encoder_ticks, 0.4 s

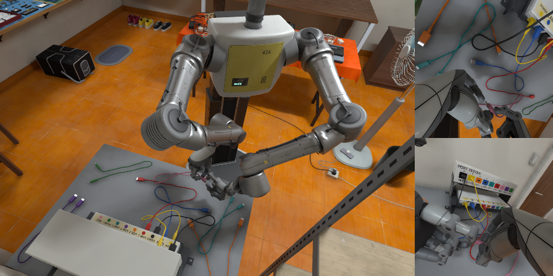R joints 86 41 -118 135 -130 105 12, 404 -258 105, 29 -3 -96, 39 -91 15, 0, tips 18 41 122, 19 61 123, 7 49 67, -11 47 60. L joints 84 13 -95 87 125 -42 97, 425 -238 108, -78 -59 -20, -27 3 96, 10, tips 17 -32 122, 18 -70 123, 7 -47 80, -11 -43 71. Torso joints 775. Base. Camera 879 -369 923, -63 17 -76, 21 98 4
3025,2513,708,3588,568,3239,2187,0,18,41,122,19,61,123,7,49,67,-11,47,60,2998,2197,967,3034,3473,1570,3148,10,17,-32,122,18,-70,123,7,-47,80,-11,-43,71,775,0,0,2048

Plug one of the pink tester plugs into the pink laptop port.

3029,2515,710,3592,572,3241,2187,0,18,48,120,20,54,120,7,49,68,-11,46,61,3004,2189,963,3042,3468,1583,3163,10,16,-32,122,18,-70,123,6,-47,80,-11,-44,71,772,0,0,2048
